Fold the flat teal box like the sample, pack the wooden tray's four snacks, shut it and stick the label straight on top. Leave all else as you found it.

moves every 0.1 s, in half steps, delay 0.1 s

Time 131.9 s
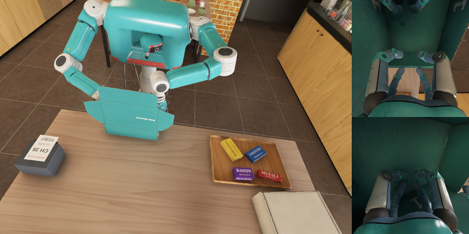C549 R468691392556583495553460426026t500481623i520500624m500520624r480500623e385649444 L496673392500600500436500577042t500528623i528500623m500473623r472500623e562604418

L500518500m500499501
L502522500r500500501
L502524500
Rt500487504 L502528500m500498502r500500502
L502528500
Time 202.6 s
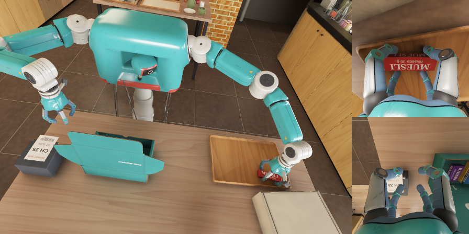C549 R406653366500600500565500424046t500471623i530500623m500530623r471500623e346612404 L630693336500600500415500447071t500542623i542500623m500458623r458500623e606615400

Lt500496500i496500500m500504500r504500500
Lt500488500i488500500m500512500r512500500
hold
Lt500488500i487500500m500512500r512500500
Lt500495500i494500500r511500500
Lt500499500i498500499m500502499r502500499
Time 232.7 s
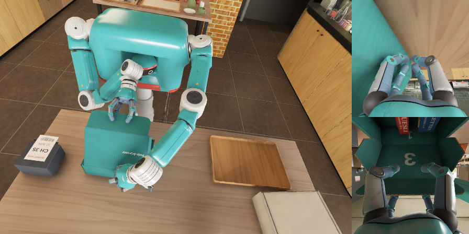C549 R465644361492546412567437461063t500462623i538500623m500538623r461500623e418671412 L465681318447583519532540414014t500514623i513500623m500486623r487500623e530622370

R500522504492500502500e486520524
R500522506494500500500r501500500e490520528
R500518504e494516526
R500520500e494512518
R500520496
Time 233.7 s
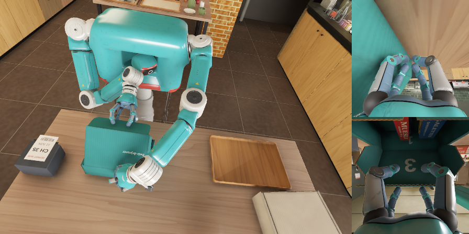C549 R465651362492542409568436465064t500462623i538500623m500539624r460500623e415676419 L465681318447583519532539414014t500514623i513500623m500486623r487500623e530622370

R500504496m500498500e502504508 L518448494
R500506496e504508514 L534402489500498498500t500502500i503500500m500498500r497500500
R500506498500500500500e500508512 L540386505502492496500
R500506500 L536392529502488492500t500503500m500497500r497500500
R498506500500502500500m500498499 L535396553504484488500t500505500i505500501m500495500r494500500
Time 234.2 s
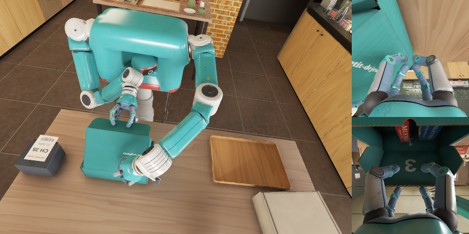C549 R465652361492541409568435465063t500462623i538500623m500539624r461500623e415677421 L472662319449584517536539415017t500515623i515500623m500485623r485500623e541613367

R498506498500502500500 L535398573506480484500t500503500i503500501m500497500r497500500
R498506496500500500500 L533406583506478484500t500507500i508500500m500492500r492500500
R498506496r504500501 L529414586506480486500m500494500
R500506496m500498500 L519448586506486490500
R500506496e504506514 L507486582
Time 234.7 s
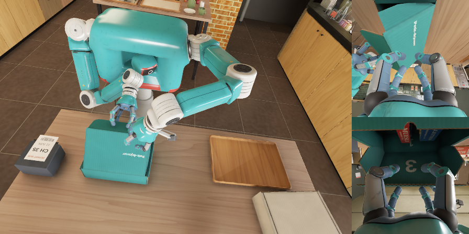C549 R464654361492540409568435465063t500462623i538500623m500538623r462500624e414678422 L481637340458590510557535426033t500523624i523500623m500477623r477500623e566590373

R500506496m500499500e504506516 L495518556502500498500
R500504496r503500500 L484534526
Rm500501500 L484526508
Rr503500499 L494510502
R500502498
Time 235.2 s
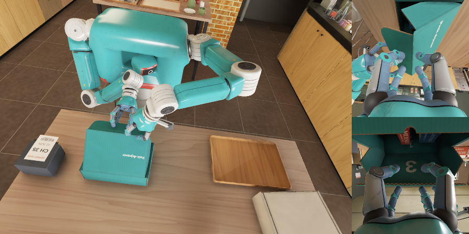C549 R464655361492540409568435465062t500462623i538500623m500538623r462500624e415679424 L479642348459590511558535426034t500524624i524500623m500476623r476500623e567590373

hold
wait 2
L500498500
L500498498
Rr503500499
hold
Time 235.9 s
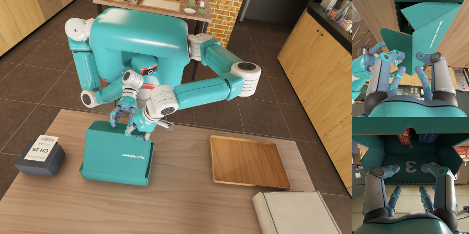C549 R464655361492540409568435465063t500462623i538500623m500538623r461500623e415679424 L479643348459590511558535426034t500524624i524500623m500476623r476500623e567591373

hold
L471506466500498500500
Rm500500501 L441516433498498500500
L431528429498498500500
Rr503500500 L439534447
L456538473
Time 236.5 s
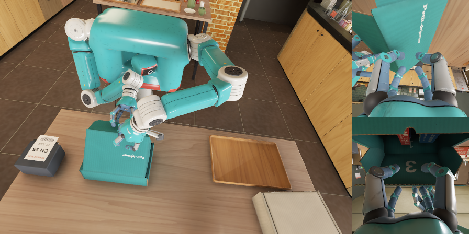C549 R464655361492540409568435465063t500462623i538500623m500539624r462500622e415679424 L469646337459590510558535427034t500524624i524500623m500476623r476500623e554594369

L468534492
Rm500499499 L484524502
R500502498r502500501 L496512506
R500516500502498500500 L500506510496498500500
R498530500506498500500 L502506514494498500500
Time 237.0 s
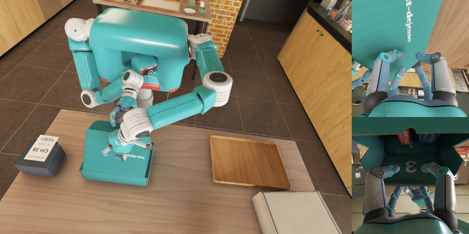C549 R465655361492540409568435465063t500462623i538500623m500538623r462500623e414679425 L462654334458590509559534427034t500524624i524500623m500476623r476500623e546599367

R498534498508498500500 L500506514494500500500
R500530498510498498500r502500500 L500506512494500502500
R500530498512500498500 L500508512494500502500
R500528498514500498500 L502510514492500500500
R500526500518500498500r501500500 L502510514492500500500
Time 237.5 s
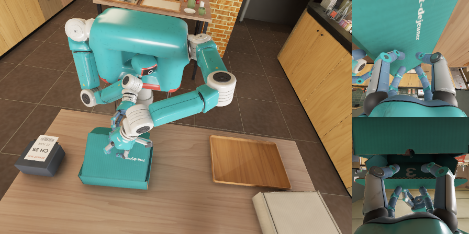C549 R465664361493547412568438461063t500462623i538500623m500538623r462500623e413681428 L462657337458591504559530425034t500524624i524500623m500476623r476500623e550599368

R500522500518500500500m500500501 L500508512492500500500i501500501
R500514500512500500500 L500504508
hold
hold
hold
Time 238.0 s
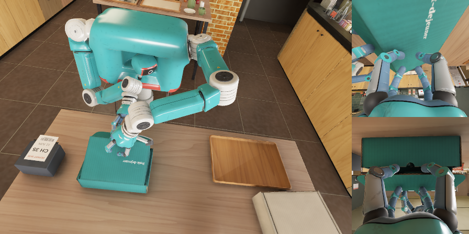C549 R465668361494556417568441456063t500462623i538500623m500539623r462500623e414681429 L462659339458591499559527424034t500524624i524500624m500476623r476500623e551598368

R500492500 L497502456490508504500t500497499i497500499m500503499r502500499
R498488502500498500500r500500499 L491508412478516510500t500492497i489500496m500510496r509500496
R498486500 L488518394474518512500t500494500i494500500m500505500r504500500
R500486500500498500500 L488526396474516512500m500503501r507500501
R500486504500498500500r499500500 L488536400474516510500t500498501i498500501m500501502r503500502
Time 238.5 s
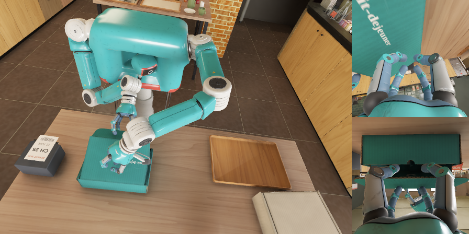C549 R464666361495556417568441456063t500462623i538500623m500538624r463500623e414681428 L460662321451587492548519414022t500518622i518500622m500482622r481500622e547604367

R500488506 L491546408476516508500t500496501i496500501m500503501
R500488504m500500499e498496488 L491564432484510506500t500497500i497500500r503500500
R500488504e494494482 L491576462490504504500t500493497i491500496m500510496r509500496
R500490506e496494488 L494562486t500499500i498500500m500503500r503500500
R502490506e500496494 L496536500t500495498i493500497m500506497r505500497
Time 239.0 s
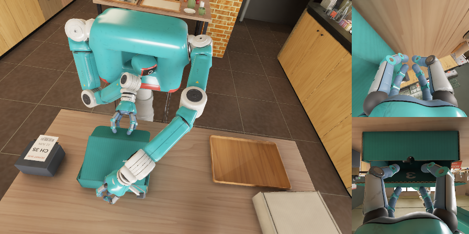C549 R464663362495556417568441457063t500462623i538500623m500538623r462500623e414679425 L457679303445582485538509408010t500512622i512500621m500488622r489500621e527622370

R502490506e498496490 L498516508t500493497i490500495m500509495r509500495
R500492504e496496488 L500510512t500501501i502500501m500498501r498500501
R500502498e496500500 Lt500504502r496500503
R500514494e498506514 L502500504
R500520490 Lm500495503
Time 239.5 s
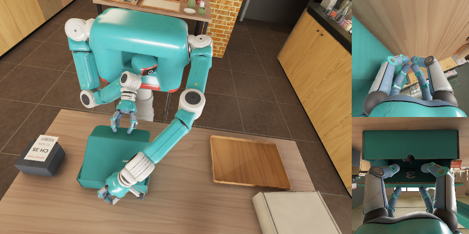C549 R464663362495556417568441457063t500462623i538500623m500538623r462500623e414679424 L457682304445582485538509408009t500512623i512500622m500490622r488500622e529623370

R500520486r500500501 Lm500495502
R498518482m500500501 L500500504m500494502
R498516480 Lm500494502
R498514478504498500500 Lm500493502
R498510476506500500500r499500501
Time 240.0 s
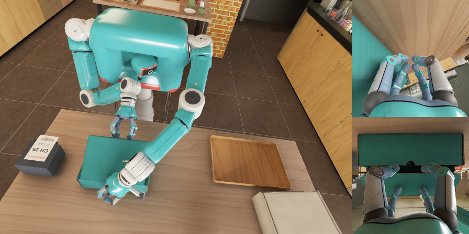C549 R464668358496556417568441457063t500462623i538500623m500538623r462500623e412680425 L457682304445582484539509408011t500513623i513500623m500489622r487500623e528623370

R498506476508500500500 Lm500493502
R498504478512500500500 Lm500492502
R500502486510500500500
R500500492
Rm500502501r498500501 L498500506500502500500m500492502
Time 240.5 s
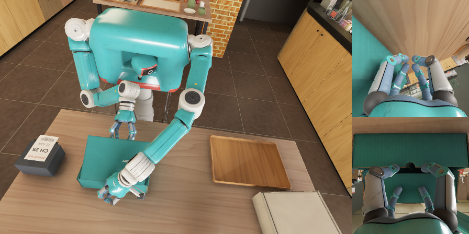C549 R464669354496561421568444453062t500462623i538500623m500537623r463500623e414679423 L457682304445582485539509408012t500513623i513500623m500488623r487500623e528623370

hold
Rm500503500r497500500 Lm500492503
R500500498m500503500r497500500
R500508502504500500500
R500518508508500500500r497500501
R500522510510500500500m500503501r497500501
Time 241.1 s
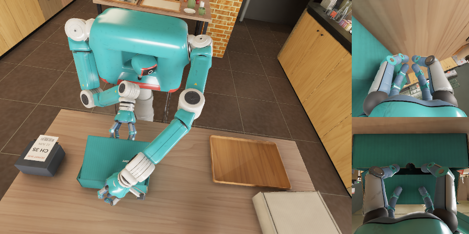C549 R464670354496562422568445452062t500462623i538500623m500538623r462500623e414679424 L457682304445582485538509408014t500513623i513500623m500486624r487500623e528623370

R500524512510500498500
R500528512510500498500 Lm500494501
R500528512510500500500m500501500
R500516506r499500500
R500504502
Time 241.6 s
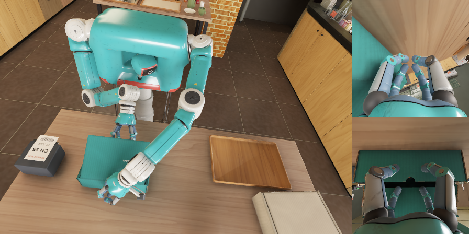C549 R464678357496569428568449447065t500462623i538500623m500540624r460500624e414680427 L457682304445582485538509408015t500513623i513500623m500485624r487500623e528623370

Rm500499500 Lm500496501
R500498502
R500496506502500500500t500498500i502500500m500501500 Lm500497501
R502480528508500500500m500501499e506496494
R503466548514500498500e502488476 Lm500499500
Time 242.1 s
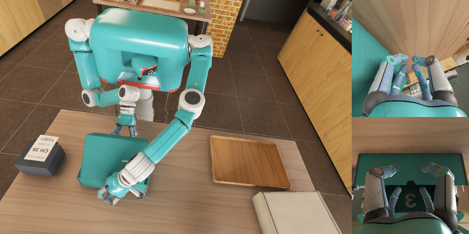C549 R464679358496570428568449447064t500462623i538500623m500539623r460500624e414680427 L457682304444582485538509408016t500513623i513500623m500484624r487500623e528623370

R503474538m500499500e479480452
R500490514504500500500r500500499e459472437 Lm500500499
Re455464435
Re457458435 Lm500501500
Re461454439
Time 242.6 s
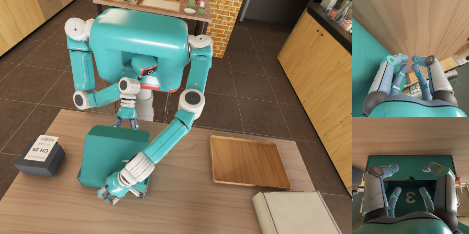C549 R465674364497574433567452444066t500460623i540500623m500539623r460500623e405672411 L457682304445582485538509408016t500513623i513500623m500485623r487500623e528623370

Re465448441
R500496502500498500500m500501500e469444442
Re473440444
R502498502e479434446 Lm500501500
Re483430450
